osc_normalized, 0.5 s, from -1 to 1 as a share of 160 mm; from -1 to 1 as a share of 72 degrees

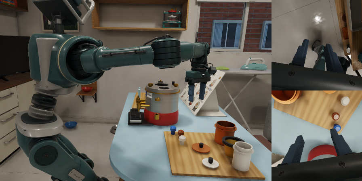R 489 -404 190, 0 -1 -100, -100 4 0, 57. L 402 401 192, 0 0 -100, 35 -94 0, 34. Base. Camera -229 -949 428, 56 79 -24, 82 -58 2

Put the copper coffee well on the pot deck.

[0.134, -0.269, -0.115, 0.000, 0.000, -0.007, -0.58, 0.000, 0.000, 0.000, 0.000, 0.000, 0.000, 0.37, 0.000, 0.000, 0.000]
